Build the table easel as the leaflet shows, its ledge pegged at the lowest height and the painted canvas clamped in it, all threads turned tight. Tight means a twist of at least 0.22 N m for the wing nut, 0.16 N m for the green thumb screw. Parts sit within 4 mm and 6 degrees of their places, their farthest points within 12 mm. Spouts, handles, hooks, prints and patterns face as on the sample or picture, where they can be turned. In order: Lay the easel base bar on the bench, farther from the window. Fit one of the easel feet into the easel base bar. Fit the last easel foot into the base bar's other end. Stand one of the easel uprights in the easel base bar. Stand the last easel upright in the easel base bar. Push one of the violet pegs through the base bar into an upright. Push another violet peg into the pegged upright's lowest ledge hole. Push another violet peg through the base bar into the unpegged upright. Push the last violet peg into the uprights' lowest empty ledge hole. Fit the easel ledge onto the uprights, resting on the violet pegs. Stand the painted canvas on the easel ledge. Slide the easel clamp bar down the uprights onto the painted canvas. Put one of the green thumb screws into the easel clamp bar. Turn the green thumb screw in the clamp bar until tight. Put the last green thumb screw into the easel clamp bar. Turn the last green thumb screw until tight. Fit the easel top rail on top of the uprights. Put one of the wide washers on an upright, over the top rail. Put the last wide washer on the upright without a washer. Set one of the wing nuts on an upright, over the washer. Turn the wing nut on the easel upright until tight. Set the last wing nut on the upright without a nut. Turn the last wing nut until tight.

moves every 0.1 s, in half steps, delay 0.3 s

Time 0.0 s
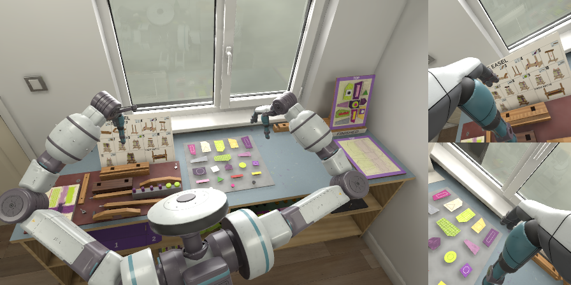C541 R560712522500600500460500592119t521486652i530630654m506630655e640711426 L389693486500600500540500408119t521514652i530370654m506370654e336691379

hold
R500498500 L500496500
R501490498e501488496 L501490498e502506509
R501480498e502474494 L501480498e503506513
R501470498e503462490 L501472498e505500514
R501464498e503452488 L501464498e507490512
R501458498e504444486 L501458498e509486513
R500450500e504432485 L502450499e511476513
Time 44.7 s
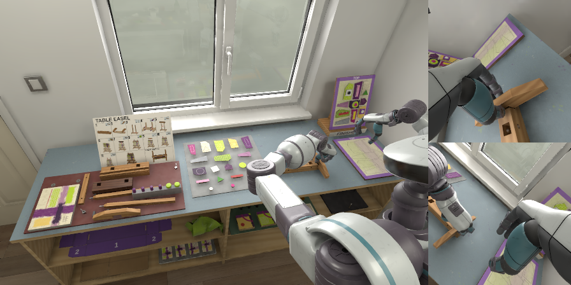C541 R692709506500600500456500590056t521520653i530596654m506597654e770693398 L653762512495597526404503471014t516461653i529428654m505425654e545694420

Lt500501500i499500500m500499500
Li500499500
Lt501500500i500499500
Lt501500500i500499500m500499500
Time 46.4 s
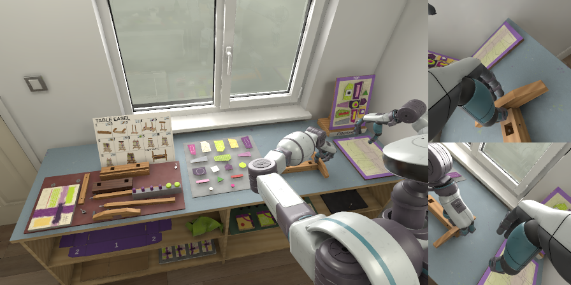C541 R692709506500600500456500590056t521520653i530596654m506597654e770693399 L652760513497598519403502474027t521466653i530419654m506419654e548693421

L497486503486506498500e522484510
L497488503488506499500
L499490504490504499500
R500500500 L499492504490504499500
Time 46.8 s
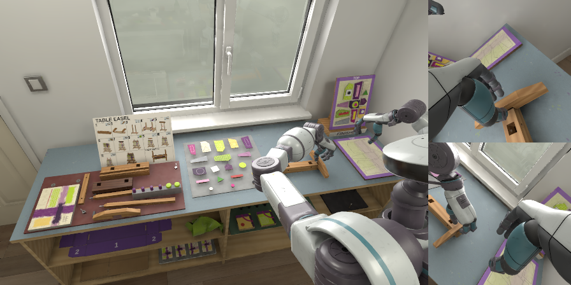C541 R692709506500600500456500590056t521520653i530596654m506597654e770693399 L652756513499600508402501479027t521465653i530419654m506419654e553691423

hold
L500498500
hold
Lt501497500i500501500m500503500
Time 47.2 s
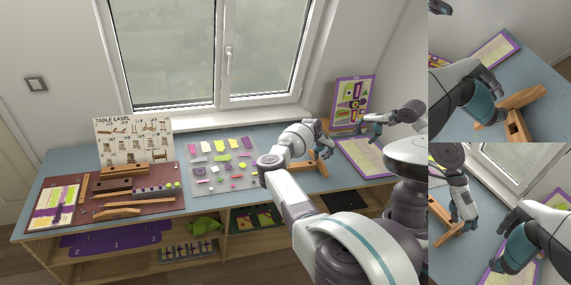C541 R692709506500600500456500590056t521520653i530596654m506597654e770693399 L652754514500600501402500482027t521465653i530419654m506419654e557689424

Lt501495500i500503500m500504500
Lm500504500
Lt500496500i500503500m500504500
Lt500496500i500503500m500504500
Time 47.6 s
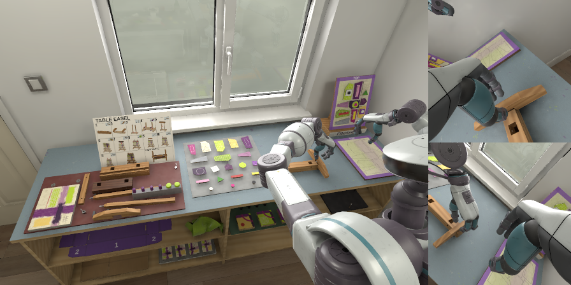C541 R692709506500600500456500590056t521520653i530596654m506597654e770693399 L652754513500600501402500482026t521465653i530419654m506419654e557689424

Lt500496500m500504500
Lt500496500i500503500m500504500
Lt500496500i500503500m500504500
Lt500496500m500504500
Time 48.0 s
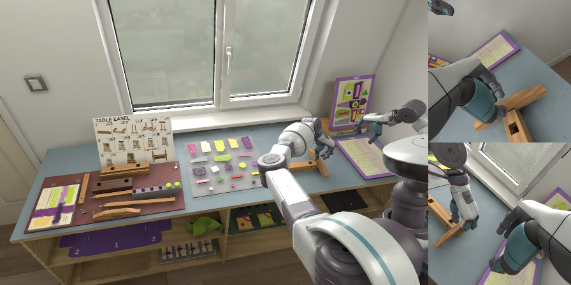C541 R692709506500600500456500590056t521520653i530596654m506597654e770693399 L652754514500600501402500482016t522459653i529422654m506425654e557689424

Lt500496500i500503500m500504500
Lt500496500i500503500m500504500
Lt499496500i500503500m500504500
Lt499496500i500503500m500504500
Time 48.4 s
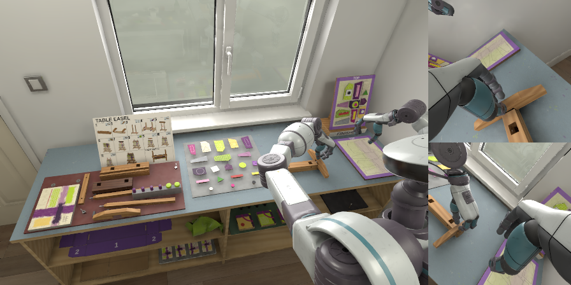C541 R692709506500600500456500590056t521520653i530596654m506597654e770693399 L652754514500600501402500482006t522454653i529426654m506430654e557689424

Li500503500
L500506500t500498500i500504500
L500514500
L500524500i500504500
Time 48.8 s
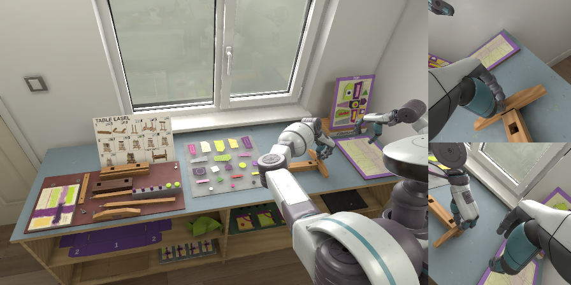C541 R692709506500600500456500590056t521520653i530596654m506597654e770693399 L652754514500600501402500482000t521450653i529429654m506434654e557689424

L500528500t501496499i500501500
L498536499t502485495i500508497m500504498
L498536501t503474489i500514493m500508496
L498536501t505465483i499521490m501511495
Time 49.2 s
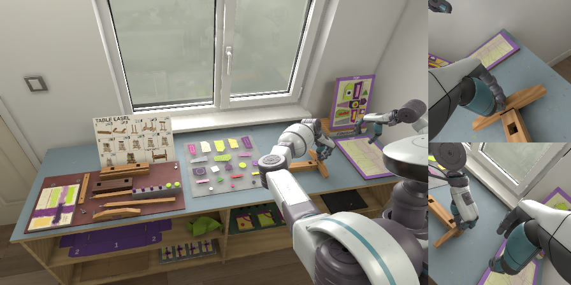C541 R692709506500600500456500590056t521520653i530596654m506597654e770693399 L652756514500600501402500482000t521449654i529432654m506436654e558690424

L499536502i499519491
L502530501
Lm500507496
hold
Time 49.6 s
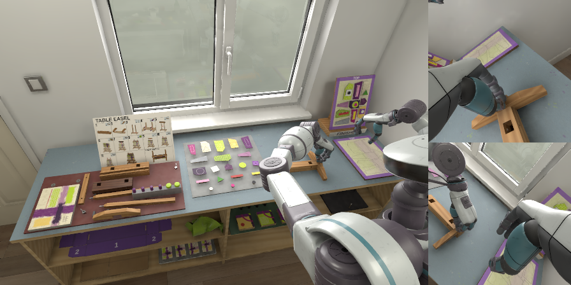C541 R691709506500600500456500590056t521520653i530596654m506597654e770693399 L651761514500600501402500482000t522446653i532435653m506440652e559693423

Lt505470486i498516493m500506496
Lt504474488i499513494m500505497
L501512502t504478491i499510496m500503498
L501494504500500500500i500511495
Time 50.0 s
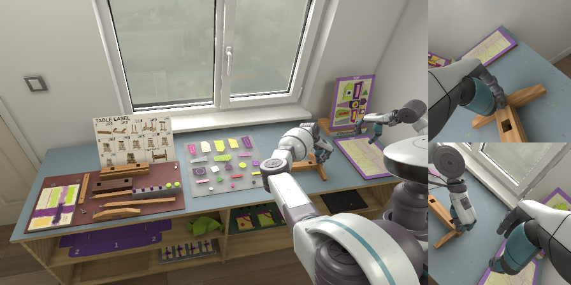C541 R691709506500600500456500590056t521520653i530596654m506597654e770693398 L651762513500600501402500482000t520446652i530436653m507440653e560693422

L491464502500498500500t503482493i499508496m500501499e472478505
L473428499502492501500t502499498i500498499m500491501e438458506
L440414490502482501500t501517501i500486501m499480502e396448501
L408428480502474501500t501523501i500484501m500483502e367456485
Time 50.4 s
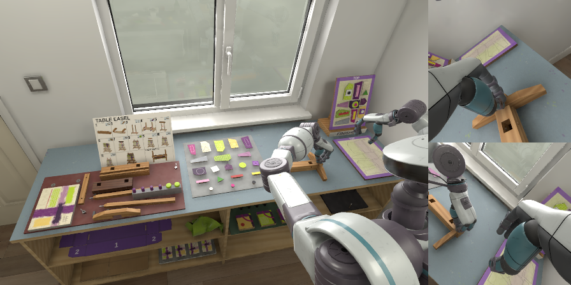C541 R692709506500600500456500590056t521520653i530596654m506597654e770693398 L652762513500600500402500482000t521445652i530435653m506439652e560693423

L384448471502470501500t500521501i500485501m500484501e353468469
L378458469502470499500e359474456
L377468465501474498500t500505500e369478448
L377472463500476500500e378478445
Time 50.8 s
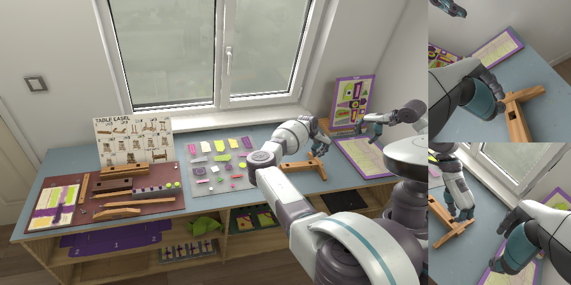C541 R692709506500600500456500590056t521520653i530596654m506597654e770693399 L641748512498600502404499471014t522457653i530423654m506423654e541684423

L376476461500476500500e386482440
L376478461500478500500e393484434
L376478461500480500500e401482430
L376482461498480499500e408484428
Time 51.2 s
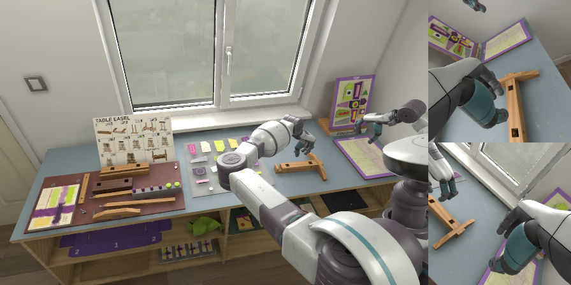C541 R692709506500600500456500590056t521520653i530596654m506597654e770693398 L612739504498600504413500451033t521469653i530415654m506415654e507678409

L376486461498480499500e413486423
L376488459500482500500e418486418
L376488459500482500500e423486415
L377490457500482500500e430488415
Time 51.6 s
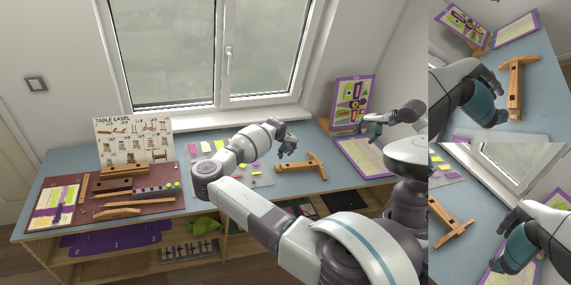C541 R692709506500600500456500590056t521520653i530596654m506597654e770693398 L590735496498600504420501440034t521469653i530415654m506415654e491675397

L376492459500482500500e434488412
L376490459500484500500e441486410
L375494458498484499500e448486409
L375494456498484499500e452488409
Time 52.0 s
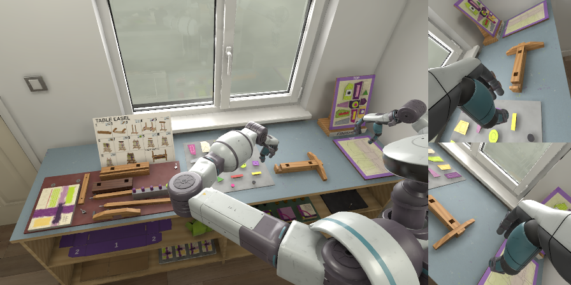C541 R692709506500600500456500590056t521520653i530596654m506597654e770693398 L561733487498600505430502429034t521469653i530415654m506415654e471672374

L375496456500484500500e458486410
L377496457499484502500e462486411
L376496459500484500500e467484415
L377502457498482499500e473488416
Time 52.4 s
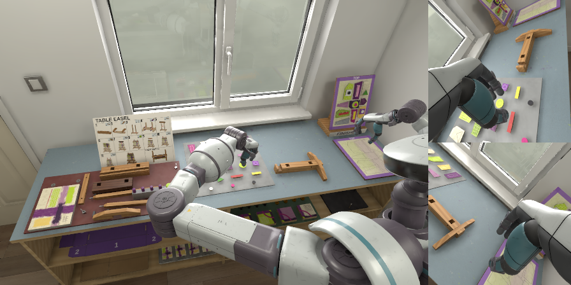C541 R692709506500600500456500590056t521520653i530596654m506597654e770693398 L535731478498600504439502421034t521469653i530415654m506415654e461670355

L375498458500482500500e477486417
L377500457500484500500e482486421
L378506455500484500500e485488424
L377502457500484500500e488488428
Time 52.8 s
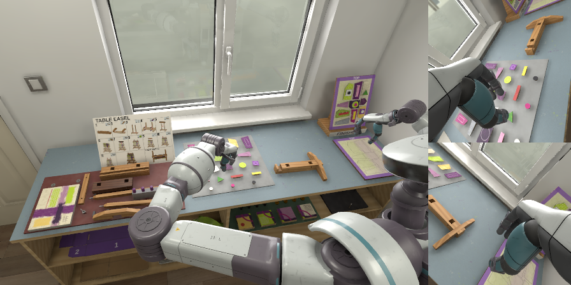C541 R692709506500600500456500590056t521520653i530596654m506597654e770693399 L509730469497600504449502414034t521469653i530415654m506415654e455666337

L375504456500484500500e491490433
L375504456500484500500e493490440
L375504456500484500500e496492447
L378510455498482499500e496492451
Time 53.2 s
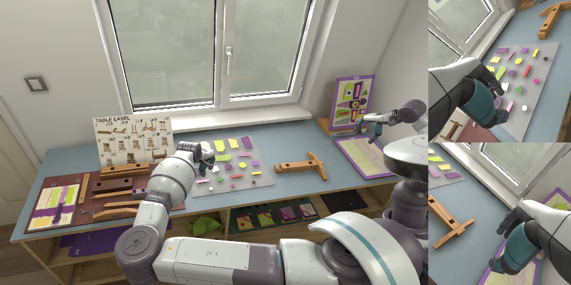C541 R692709506500600500456500590056t521520653i530596654m506597654e770693398 L487731461497600505458503409034t521469653i530415654m506415654e453665325

L377510457498482499500e499492458
L377510457500482500500e500494463
L377512457500482500500e501496467
L377516457500482500500e500500475
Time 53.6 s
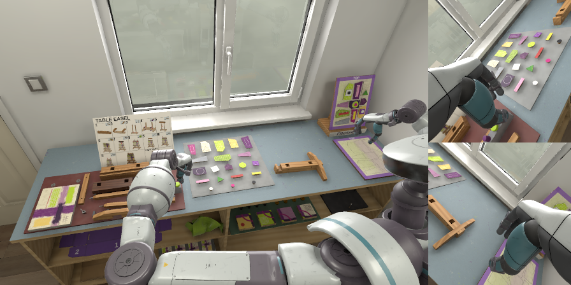C541 R692709506500600500456500590056t521520653i530596654m506597654e770693398 L461732452498600504469503405034t521469653i530415654m506415654e452663313

L376514459500482500500e501500482
L377518457500482500500e501504488
L379524457498480499500e501504496
L378528459498478499500e501506504
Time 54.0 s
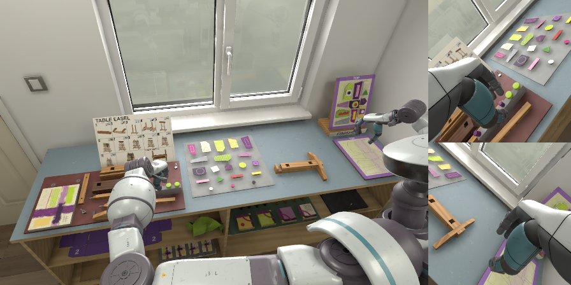C541 R692709506500600500456500590056t521520653i530596654m506597654e770693398 L435734443498600504481503402034t521469653i530415654m506415654e452662307

L380530462498476499500
L382536462498476499500
L393548467498476499500
L412564474498476499500
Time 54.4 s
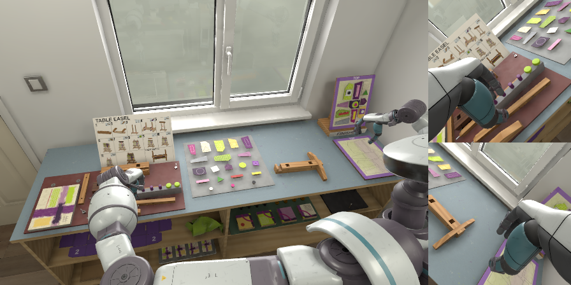C541 R692709506500600500456500590056t521520653i530596654m506597654e770693398 L407740433500600503498503400034t521469653i530415654m506415654e452664307

L442566485498480501500
L472558495e505518520
L494538500e503510513
L499518502e503504503
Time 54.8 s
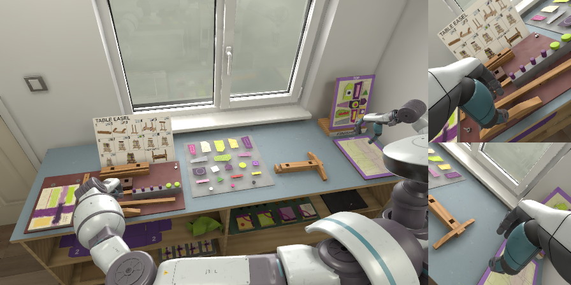C541 R692709506500600500456500590056t521520653i530596654m506597654e770693399 L388749427501600502513502401034t521469653i530415654m506415654e453668312

hold
L502502501
hold
hold
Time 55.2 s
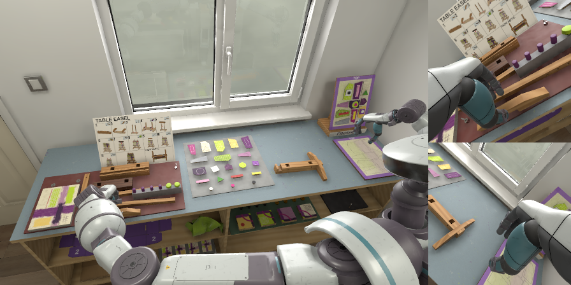C541 R692709506500600500456500590056t521520653i530596654m506597654e770693399 L384757426500600501517501401034t521469653i530415654m506415654e453672315

L502510499
L502520499
L502528499
L500526500
